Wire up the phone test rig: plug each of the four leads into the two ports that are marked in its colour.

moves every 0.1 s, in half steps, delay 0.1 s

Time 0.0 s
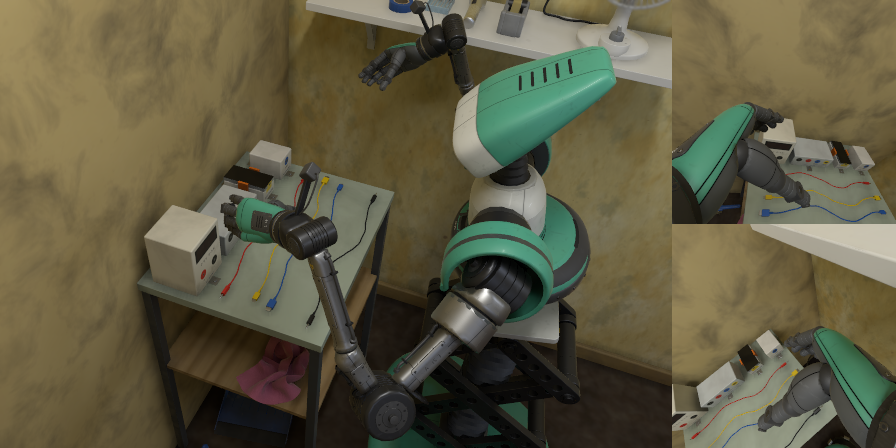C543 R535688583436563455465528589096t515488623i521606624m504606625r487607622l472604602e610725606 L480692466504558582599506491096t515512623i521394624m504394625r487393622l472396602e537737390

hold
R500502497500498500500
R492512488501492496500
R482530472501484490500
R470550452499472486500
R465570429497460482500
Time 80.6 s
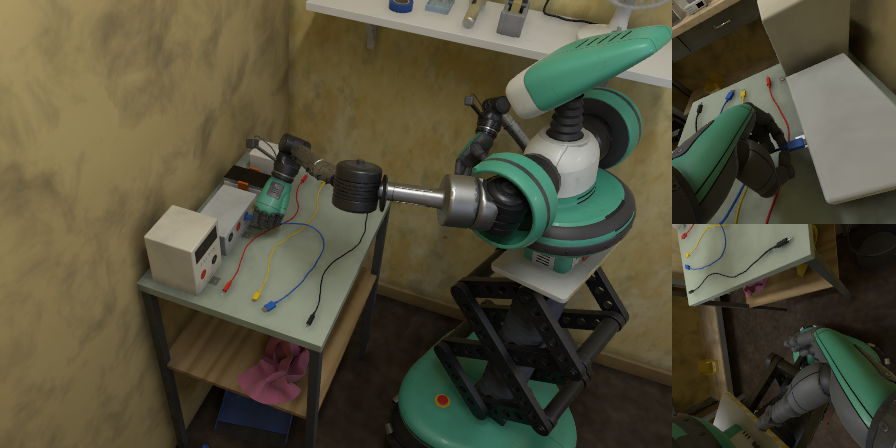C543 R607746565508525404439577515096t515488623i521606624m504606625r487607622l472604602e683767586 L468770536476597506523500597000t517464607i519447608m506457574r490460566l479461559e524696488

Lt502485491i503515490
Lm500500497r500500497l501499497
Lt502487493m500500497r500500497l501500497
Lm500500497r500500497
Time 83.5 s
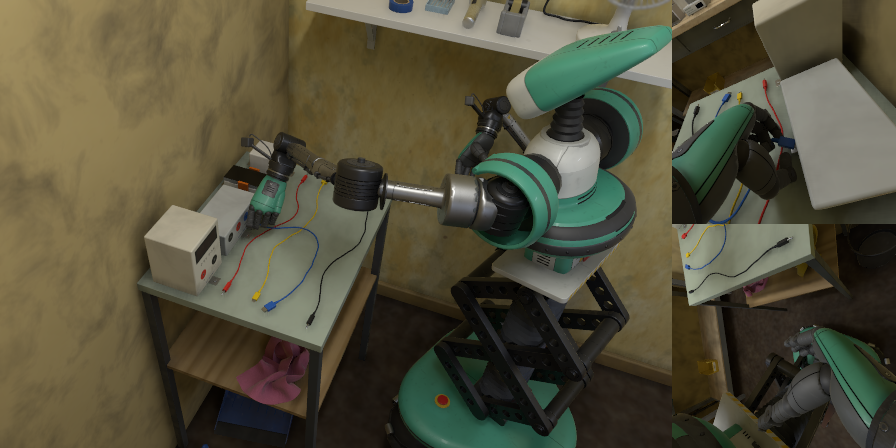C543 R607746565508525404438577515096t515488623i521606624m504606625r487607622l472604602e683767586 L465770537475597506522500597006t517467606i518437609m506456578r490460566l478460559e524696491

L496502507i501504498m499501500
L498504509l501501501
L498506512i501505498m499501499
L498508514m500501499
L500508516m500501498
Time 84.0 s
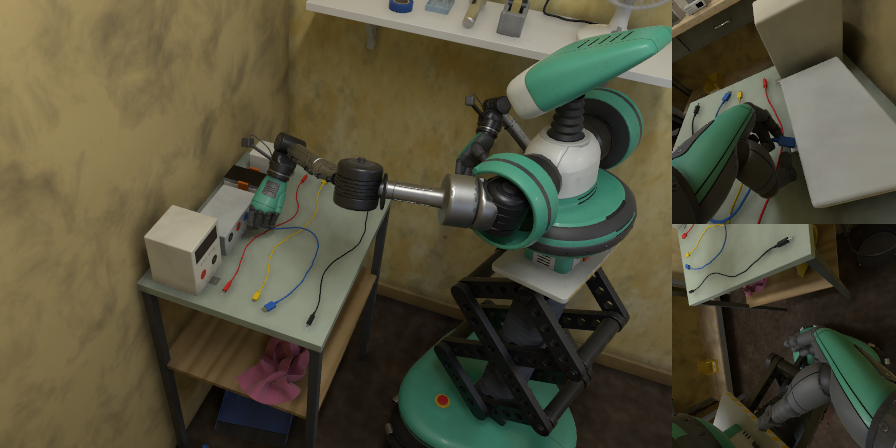C543 R607746565508525404438577515096t515488623i521606624m504606625r487607622l472604602e683767586 L465770537475597505522500598004t518466606i518438608m506456577r490460566l479461560e524697491

L500510516i500504498m500501498
L498510514m500502498
L497510510m500502498
L494510508
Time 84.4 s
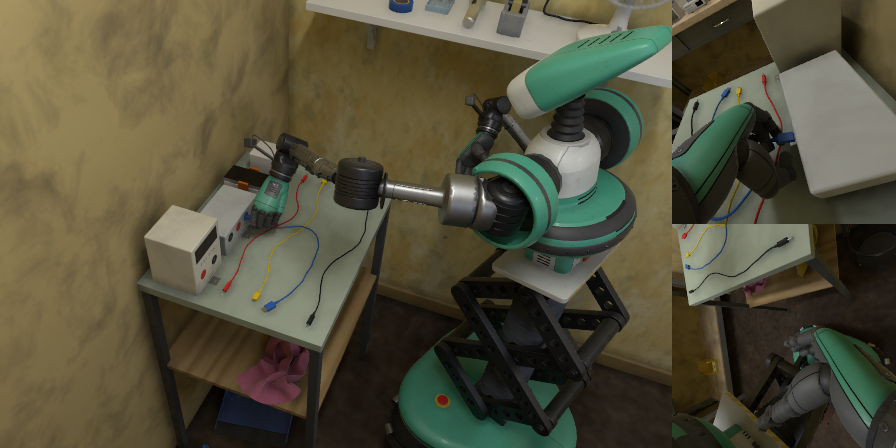C543 R607746565508525404438577515096t515488623i521606624m504606625r487607622l472604602e683767586 L467772539475597506522500597002t517466606i518441607m506456574r490460566l479461560e524697493

L493508505
L493506505i500499500
Li499497501
hold
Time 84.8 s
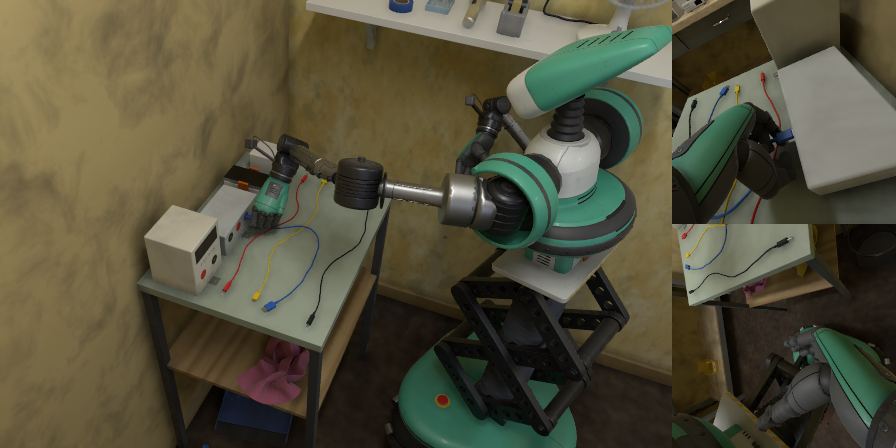C543 R607746565508525404438577515096t515488623i521606624m504606625r487607622l472604602e683767586 L467773540475597506522500597001t517466606i519442606m506457573r490460566l479461560e524698493

hold
L492502501t500506501i499494500m500500501
L490504499500504500500i499495500
L488504495500508500500
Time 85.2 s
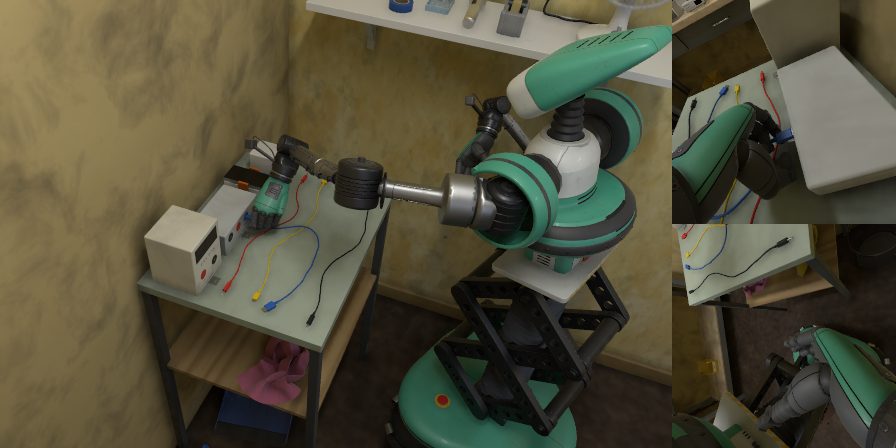C543 R607746565508525404438577515096t515488623i521606624m504606625r487607622l472604602e683767586 L467773540475597506522500597006t517469607i518437607m506457574r490460566l479461560e524698494

L486502491500512500500t500502500m500500501
L486500491502512501500
L488496495502512501500
L488490498
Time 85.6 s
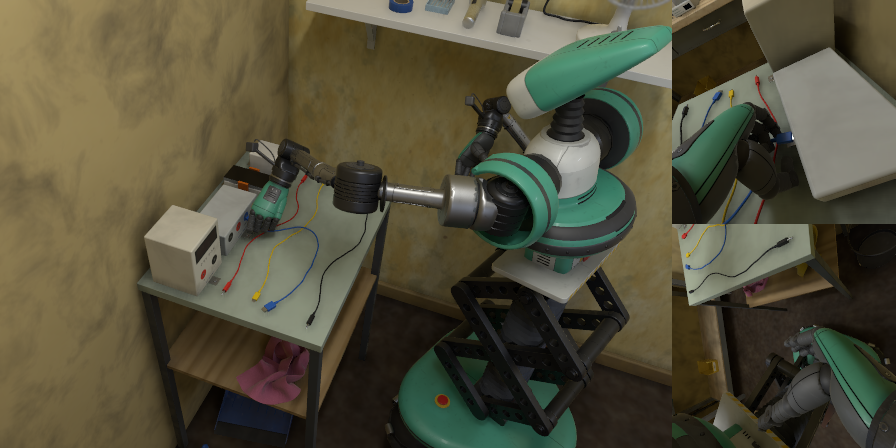C543 R607746565508525404438577515096t515488623i521606624m504606625r487607622l472604602e683767586 L466774538474596508528500596011t517472607i517435607m506457575r490460566l479461560e524698490

L490482502m500500499
L492480506
L492484506
L496490505
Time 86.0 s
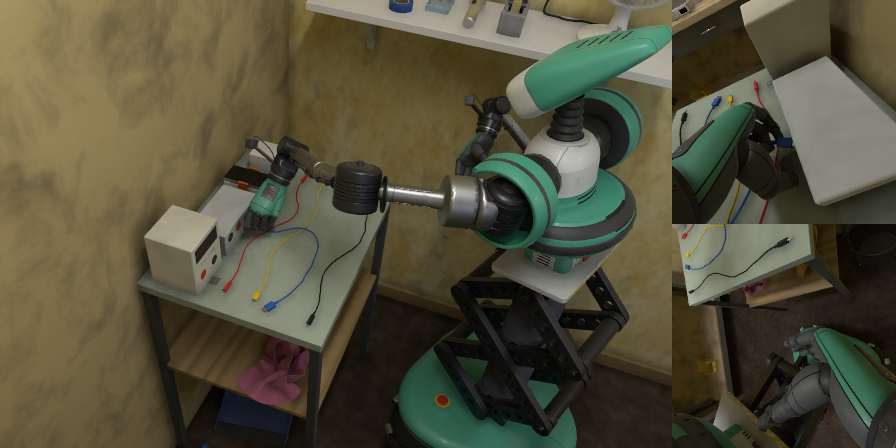C543 R607746565508525404439577515096t515488623i521606624m504606625r487607622l472604602e683767586 L464771537474596509531500595012t517472607i517433608m506456574r490460566l479461560e524696488

Li500501500
hold
hold
L501500496
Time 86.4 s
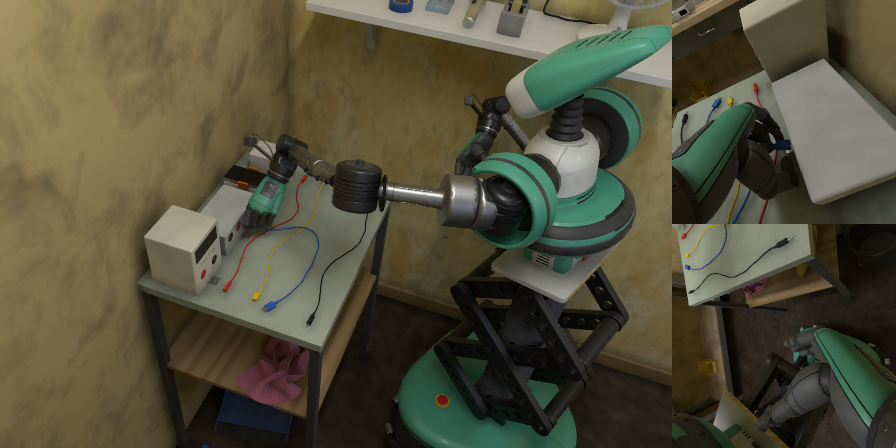C543 R607746565508525404439577515096t515488623i521606624m504606625r487607622l472604602e683767586 L464770538474596509531500595012t517472607i517434608m506457574r490460566l479461560e524696488

L502498491
L502496491
L502496494
hold
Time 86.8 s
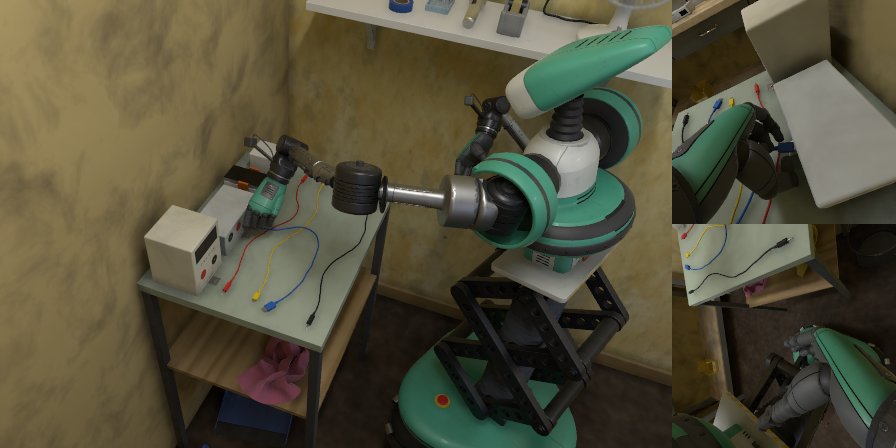C543 R607746565508525404439577515096t515488623i521606624m504606625r487607622l472604602e683767586 L464769536475596509531500595012t517472607i517434608m506457574r490460566l479461560e524695487

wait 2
Lt500495500i501505500
hold
Li501505500
Li500505500
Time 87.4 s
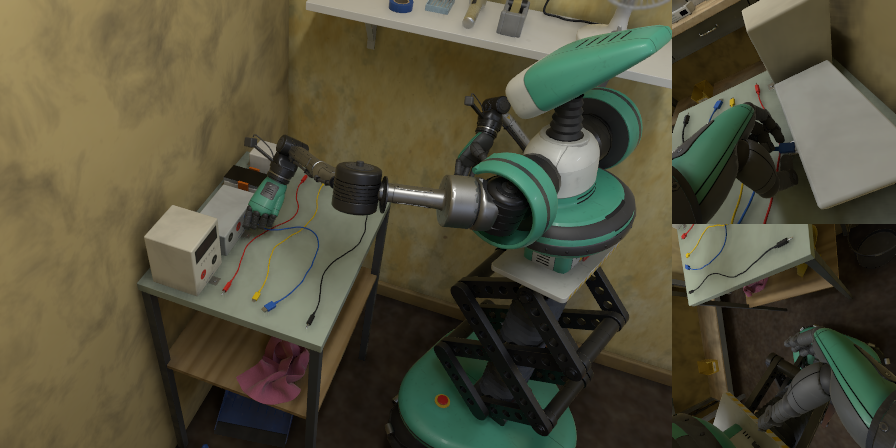C543 R607747565508525404439577515096t515488623i521606624m504606625r487607622l472604602e683767586 L464769536475596509531500595007t517469607i518438608m506457574r490460566l479461560e524695487

Lt500498500i500505500
Lt500500499i500501500
Lt500500498i500502498r500500499l500500499
Lt501497497i501504497m500500497r500500497l500500498
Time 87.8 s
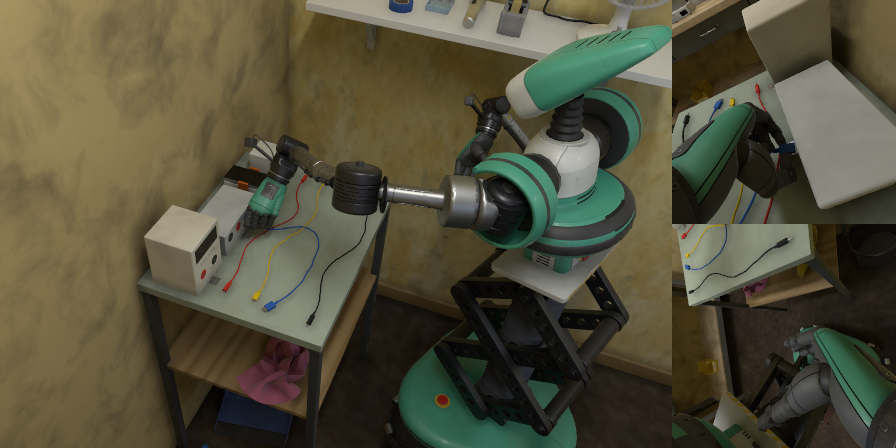C543 R607746565508525404439577515096t515488623i521606624m504606625r487607622l472604602e683767586 L464769536475596509531500595003t517467607i518441609m506457574r490460566l479461560e524695487

Lt501495497i501506496l501500497
Lm500500497r500500497
Lt500494498i501507498m500500497r500500497l501499497
L499498502498498499500i501506498m500500497r500500497
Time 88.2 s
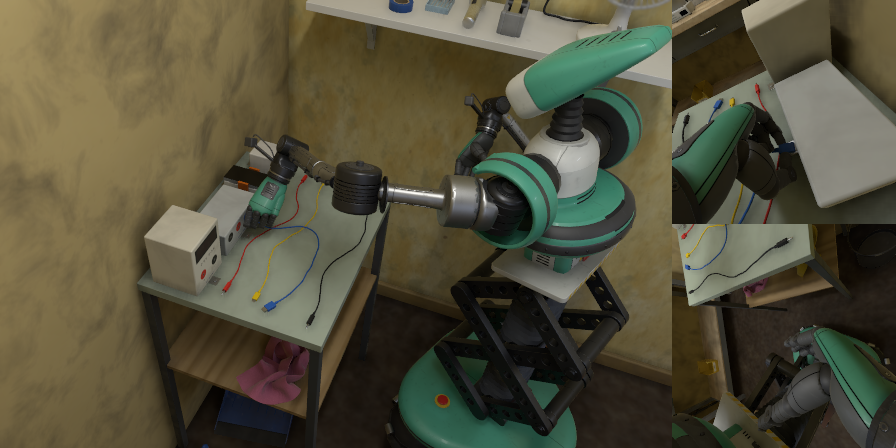C543 R607747565508525404439577515096t515488623i521606624m504606625r487607622l472604602e683767586 L464769536475596509531500595002t518467606i519442607m506456571r490460563l479461557e524695487

L500498503m500500497r500500497l500500498
L500500506500500500500t501494497i501506497m500500497r500500497l500500498
hold
L500500503m500500497r500499497l500499498
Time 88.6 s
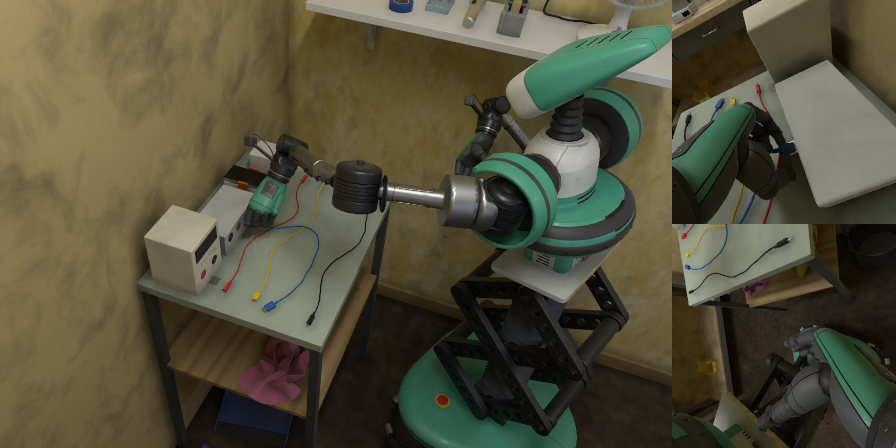C543 R607746565508525404439577515096t515488623i521606624m504606625r487607622l472604602e683767586 L464769537475596508531500595002t517466606i518443608m507456567r490460560l479460554e524695488

hold
hold
L499500504t501489494i502512493m500499499r499498500l500499499
L496500507t502481489i504518488l500499500
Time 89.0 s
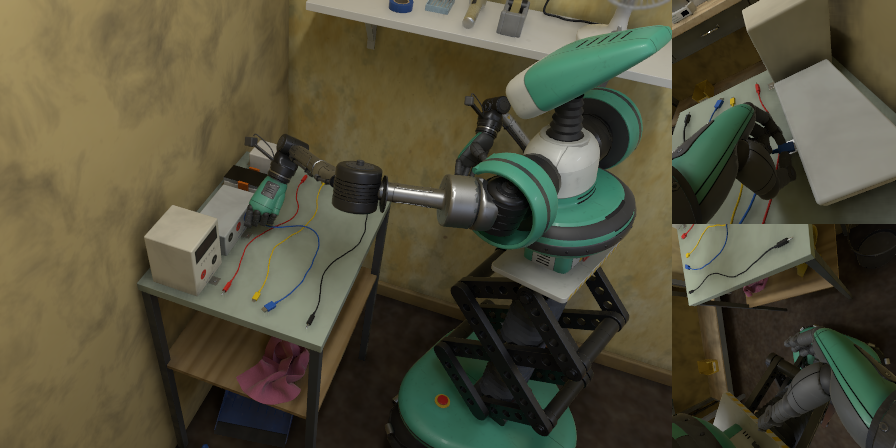C543 R607746565508525404439577515096t515488623i521606624m504606625r487607622l472604602e683767586 L464769537475596508531500595001t518466606i518443608m507456565r491459557l479460552e524695488

L491498511t503478486i505521485r499498500
L485498511t504478486i505521485m500499499r500499499l500500499
Lt505479487i505522485
Lt506480489l500500499
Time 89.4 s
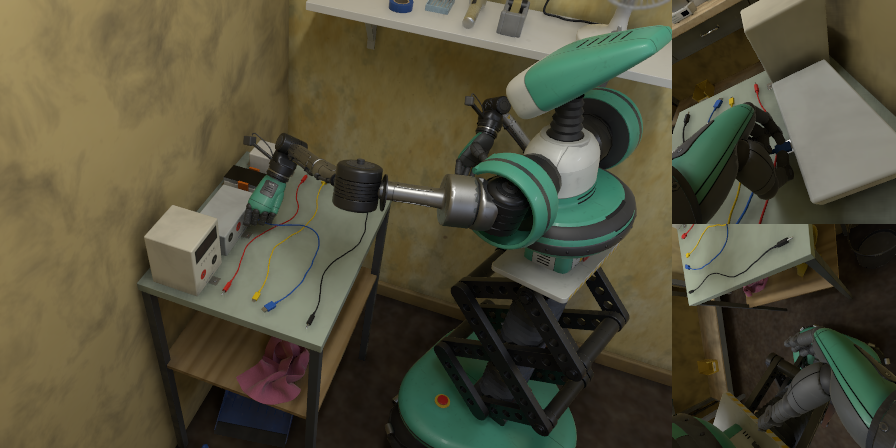C543 R607746565508525404438577515096t515488623i521606624m504606625r487607622l472604602e683767586 L463769538475596508531500595000t515464604i519443607m507455564r490457557l478459552e524696489

L495498506
hold
hold
L499498502t503487493i503515491
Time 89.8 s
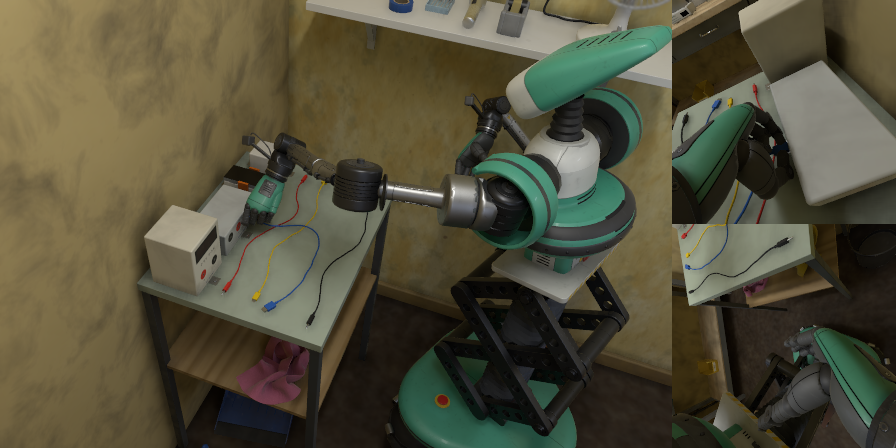C543 R607746565508525404439577515096t515488623i521606624m504606625r487607622l472604602e683767586 L463770538475596508531500595000t516464605i518443608m507455563r490457556l478459551e524696490

L501498498t501498499i501503499
L501500498t500501500i500499500
Lt500501500
L501500498t500502500i499499499
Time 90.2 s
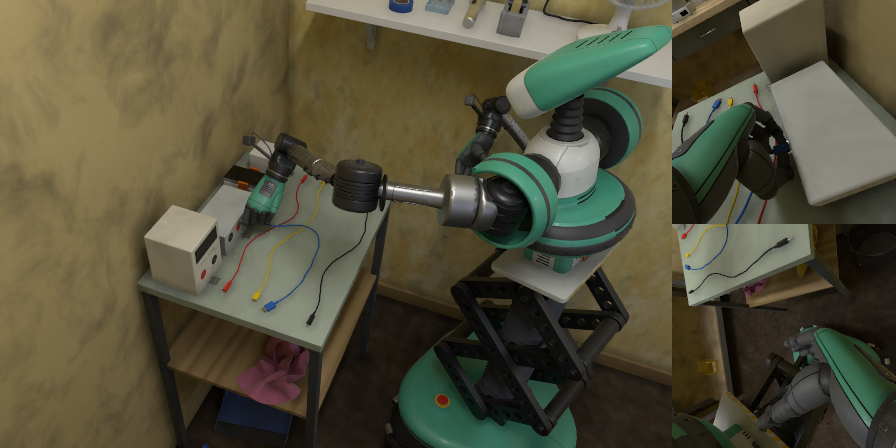C543 R607746565508525404439577515096t515488623i521606624m504606625r487607622l472604602e683767586 L463769538475596508531500595001t516465605i519441609m507455563r490457556l478459551e524696489

L504500498t500503500i499499499
L512500495t501507502i499495499m500501503r500501502l500501501
L521500491t501506501i499494500m500501506r500503504l500501503
L522500490t501502501i499496500r500502506l501503504
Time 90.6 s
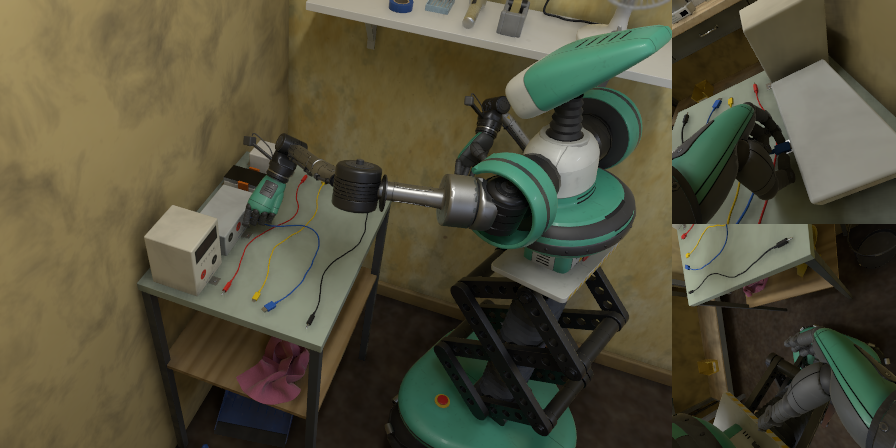C543 R607747565508525404439577515096t515488623i521606624m504606625r487607622l472604602e683767586 L464770538475596508531500595006t516468605i518439608m507455564r490457557l478459551e524696488

L518500491t501499500i500499500m500500506r500501504l501501505
L511500496t501499500m500501505
Lm500501505r500500502l500500503
Lr500500502
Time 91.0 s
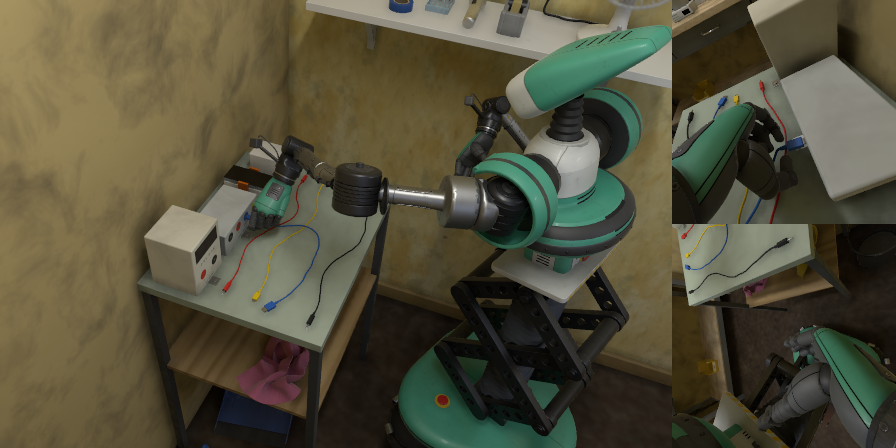C543 R607746565508525404439577515096t515488623i521606624m504606625r487607622l472604602e683767586 L468770536475596508531500595010t517471606i517435608m507456570r490460562l479461556e524695485

Lr500500502l500500502
Lt500497500i500503500r500500503l501500502
L500498500t500495500i500505500
hold
Li500505500
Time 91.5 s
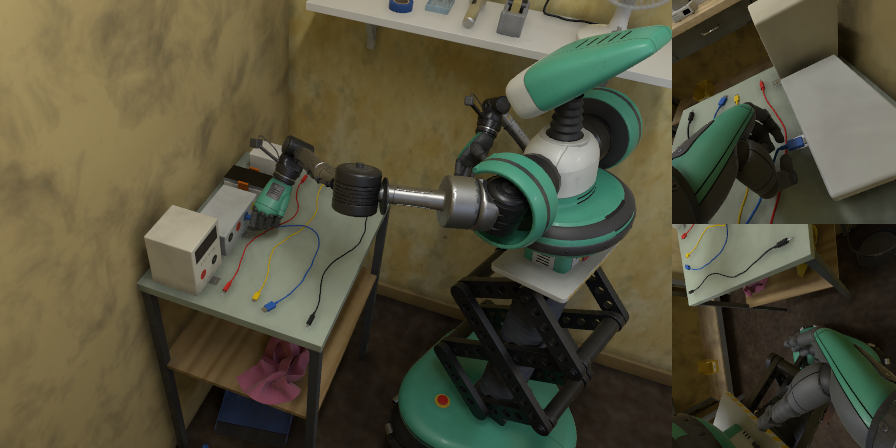C543 R607746565508525404439577515096t515488623i521606624m504606625r487607622l472604602e683767586 L468770536475596508531500595006t517469606i518437608m507457574r490460566l479461560e524695485

L500498500i500504500
Lt500499500
Lt500498500
Lt500501500i500501500
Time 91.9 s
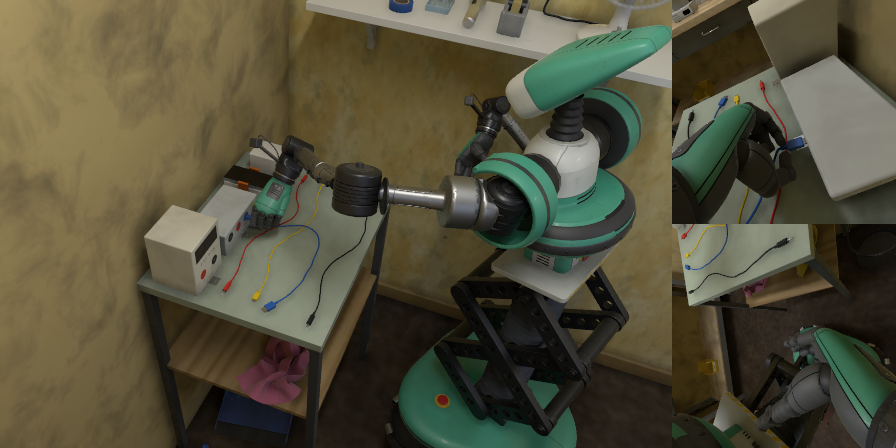C543 R607747565508525404439577515096t515488623i521606624m504606625r487607622l472604602e683767586 L468769536475596508531500595000t517465606i518443608m507457574r490460566l479461560e524695485

Lt501499499i501503499m500500499r500500499l500500499
Lt501500500i500501500m499500500r500501500l500499500
Lt500498499i500502499r500500499l500500499
Lt500496498i500504498m500500497r500500497l500500498
Lt500494497i501505497
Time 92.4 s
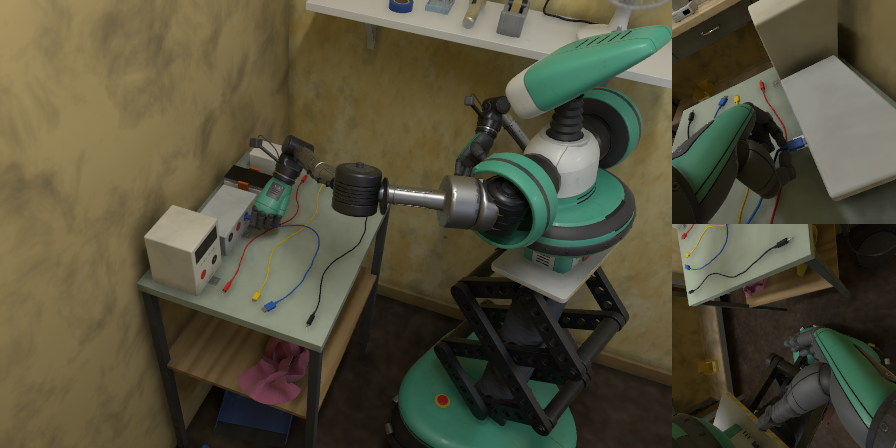C543 R607747565508525404439577515096t515488623i521606624m504606625r487607622l472604602e683767586 L468769536475596508531500595000t518465606i519444608m506457574r490460566l479461559e524695485

Lm500500497r500500497l501500497
L499500502t501493497i501506497m500500497r500500497
L497502503m500500497l501499498
L493502505t501493497i501507497m500500497r500500497l500500498
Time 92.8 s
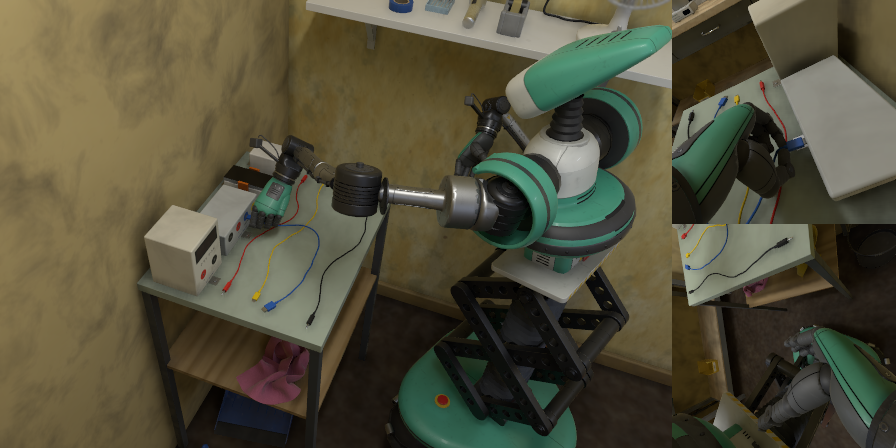C543 R607747565508525404439577515096t515488623i521606624m504606625r487607622l472604602e683767586 L468769536475596508531500595000t518462605i519446606m506457571r490460562l479461557e524695485

L488500505t501491496i501509496m500500497l500500498
L484500507t502490495i502510494m500500497r500499497l500500498
L481500510t503489494i503512493m500500497l500499498
L483500511t504488493i503514492r500499498l500499498
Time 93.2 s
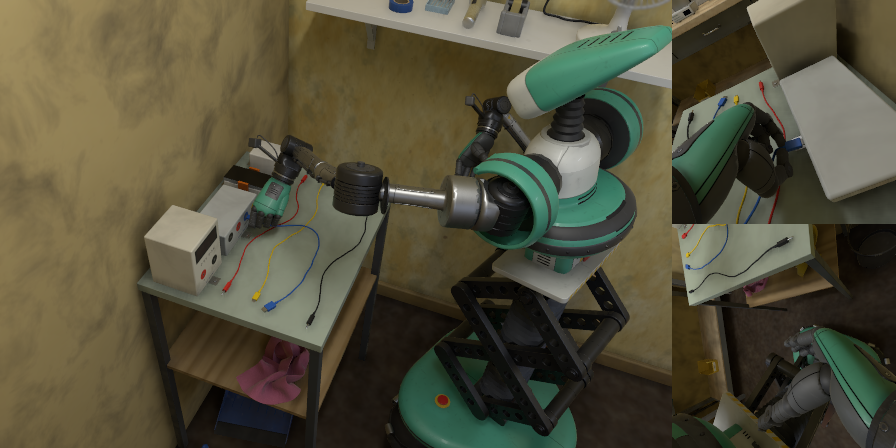C543 R607746565508525404438577515096t515488623i521606624m504606625r487607622l472604602e683767586 L467770536475596508531500595000t516461604i519446607m506457566r490460559l479461554e524696486

Lt504488494m500499498
Lr499499499l500499499
Ll500499499
hold
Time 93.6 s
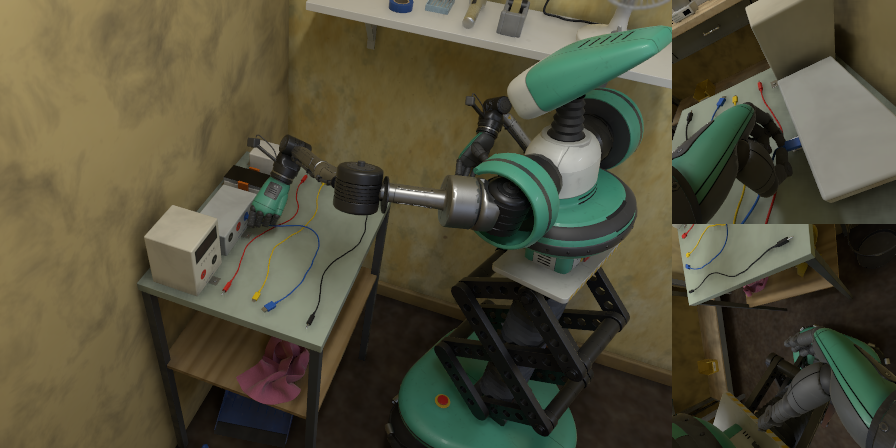C543 R608746565508525404438577515096t515488623i521606624m504606625r487607622l472604602e683767586 L466770537475596508531500595000t516460604i519445607m506456564r490459557l478459552e524696487

L485500508t504488493m500499499r500499499
L483500511
hold
hold
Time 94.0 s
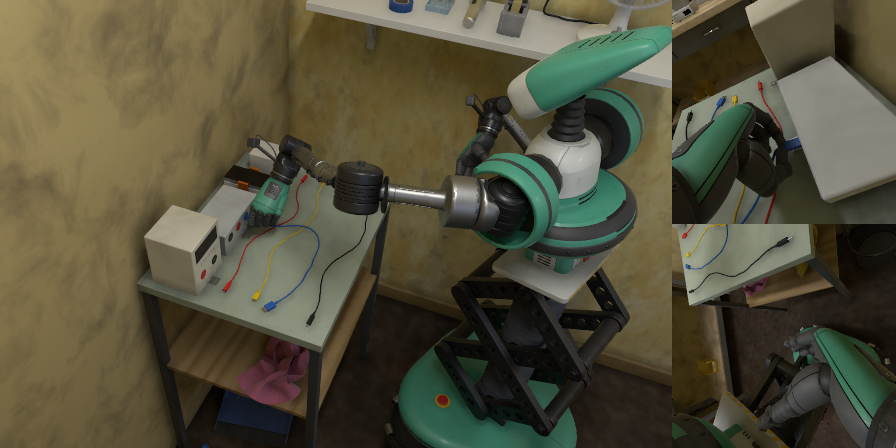C543 R608746564508525404438577515096t515488623i521606624m504606625r487607622l472604602e683767586 L466770537475596508530500595000t516460604i519445607m506455563r490458556l478459551e524696488

hold
L495498503
L504500498
L504500498
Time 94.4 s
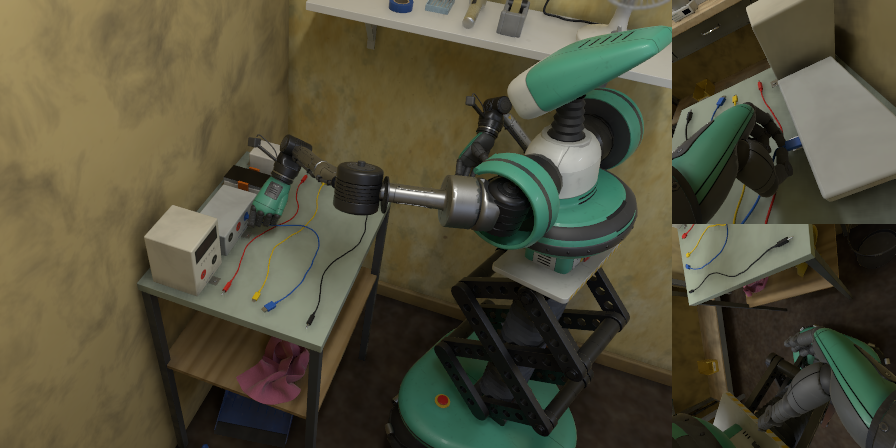C543 R607746565508525404438577515096t515488623i521606624m504606625r487607622l472604602e683767586 L466770537474596508531500595000t517460604i519446607m506455562r490458556l478459551e524696487

hold
hold
Lr500499500
Lt502492496i502509494m500501503r500500502l500501501
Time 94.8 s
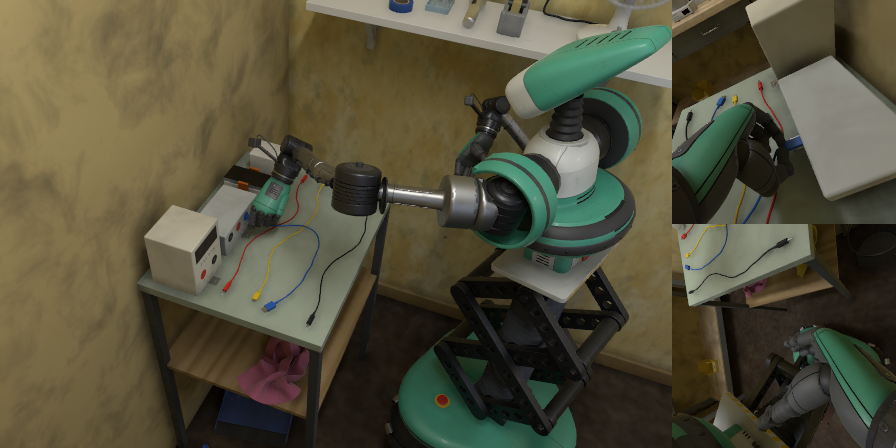C543 R607746565508525404439577515096t515488623i521606624m504606625r487607622l472604602e683767586 L467770537475596508531500595000t517460604i519446607m506455562r490458556l478459551e523695486

Lt500501499i500500498m500502507r500501503l500501503
Lt500507502i499493500m500501507r500502508l500501505
Lt500508502i499492500r500501505l501501504
Lt500507502i499493501m500500502
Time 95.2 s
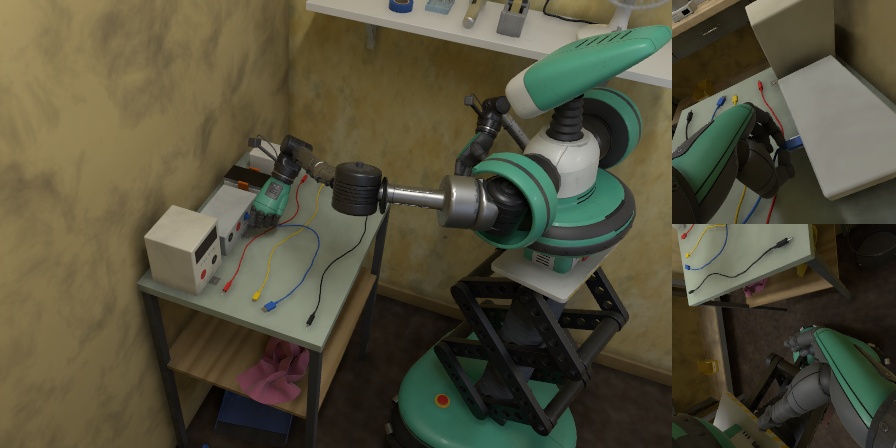C543 R607747565508525404439577515096t515488623i521606624m504606625r487607622l472604602e683767586 L467770537475596508531500595000t517464605i518442607m506457569r490459562l478460555e524695486

Lt500503501i500497501m500500502r500500502l500500502
Lm500500502l500500502
Lt500499500i500501500m500500504r500500502
Lr500500502l500500502
hold
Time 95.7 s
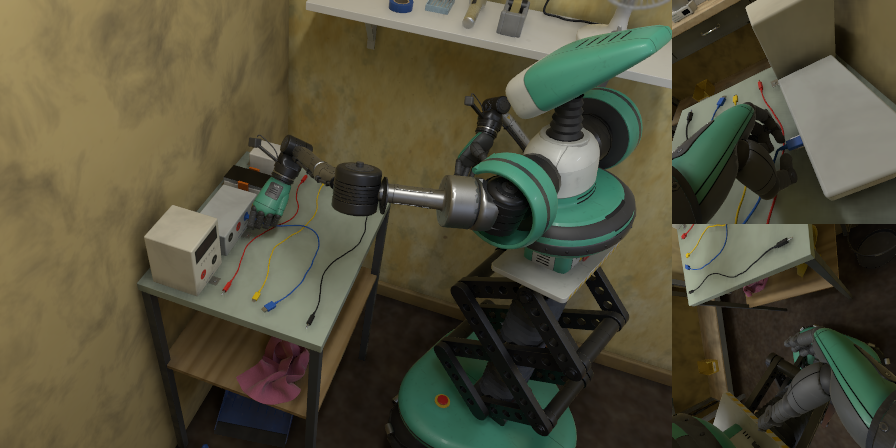C543 R607747565508525404439577515096t515488623i521606624m504606625r487607622l472604602e683767586 L467770537475596508531500595006t517469607i518437608m506456571r490459564l478460558e524695486

Lr500501501l501500501
hold
Ll501501501
hold
Lt500503500i500497500
L503492500t500504500i500496500
L506482500
L511468499
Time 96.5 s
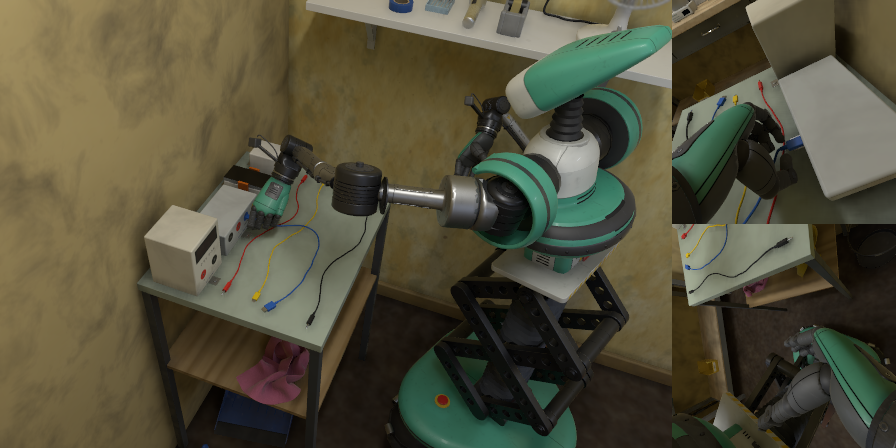C543 R607747565508525404439577515096t515488623i521606624m504606625r487607622l472604602e683767586 L467769537475596508531500595008t517470607i518436608m506457574r490460566l479461560e524695486

L517458501500502500500
L531458516500510500500
L547464531500518497500e502472494
L560472550500526497500e502478504
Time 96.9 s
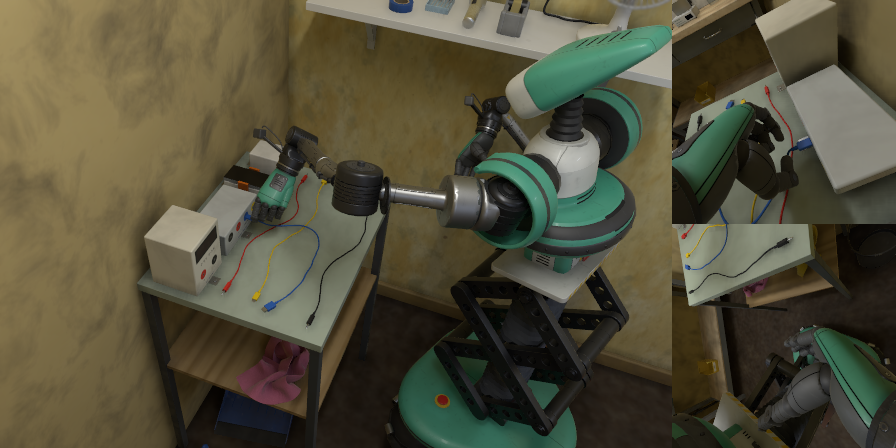C543 R607746565508525404439577515096t515488623i521606624m504606625r487607622l472604602e683767586 L471762538475596509534500594011t517471607i518434608m506457574r490460566l479461560e524692483

L565480565497532497500e503482515
L561490577497540497500
L549498585498548496500
L538504589498554496500
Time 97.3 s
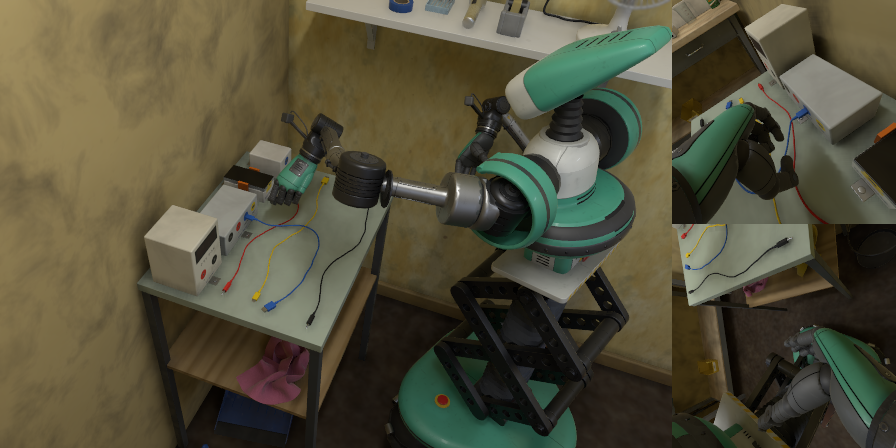C543 R607747565508525404439577515096t515488623i521606624m504606625r487607622l472604602e683767586 L483758550479597513554500584011t517471607i518434608m506457574r490460566l479461560e524688486

L531508591498556496500
L527508593498558496500
L527510593498558496500
L525512592498558496500
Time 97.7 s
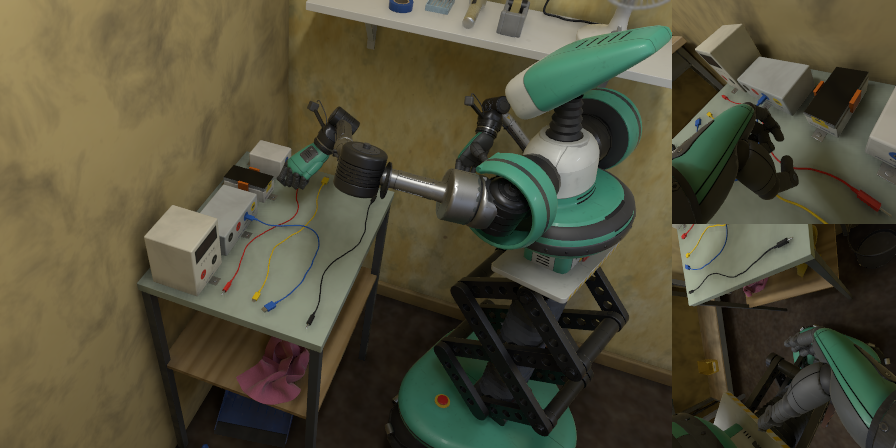C543 R607746565508525404439577515096t515488623i521606624m504606625r487607622l472604602e683767586 L491759569488598518582499557011t517471607i518434608m506457574r490460566l479461560e525688493

L520514585498556496500
L512524567498550496500
L501532548500542497500
L495532527501530498500
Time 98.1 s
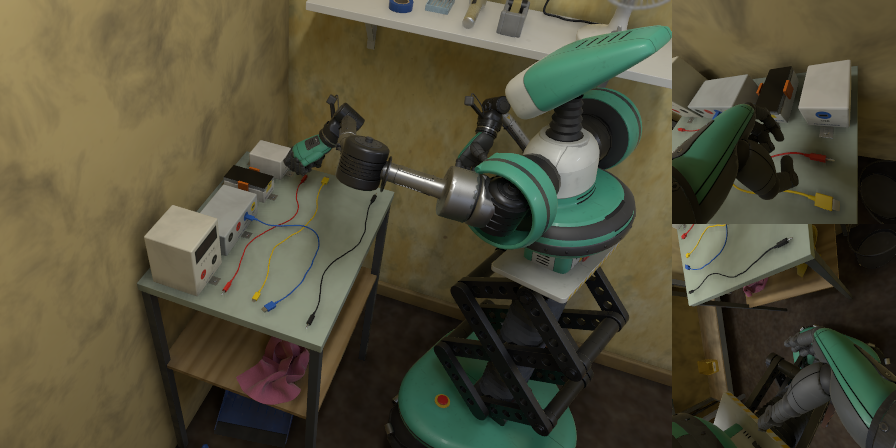C543 R607746565508525404439577515096t515488623i521606624m504606625r487607622l472604602e683767586 L496763586499598519598497522011t517471607i518434608m506457574r490460566l479461560e526690500

L493526512500518500500
L493514502500508500500
hold
hold
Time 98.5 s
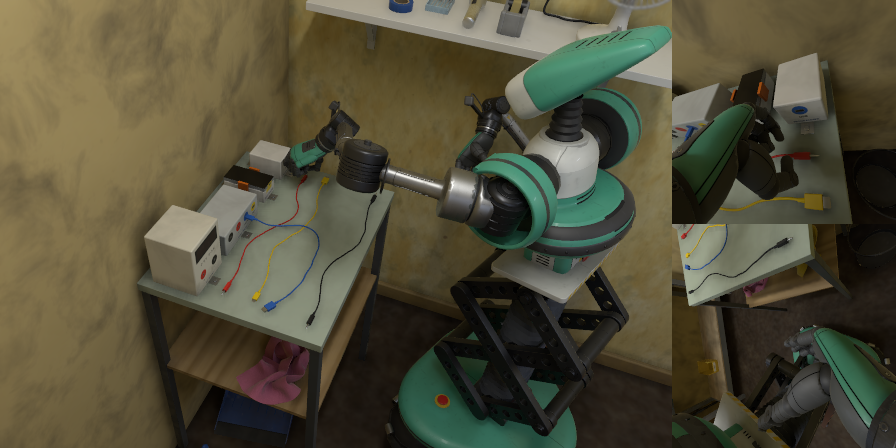C543 R607747565508525404439577515096t515488623i521606624m504606625r487607622l472604602e683767586 L495768590502598518600496506011t517471607i518434608m506457574r490460566l479461560e526692501

hold
L502510501
L500522503
L502534504
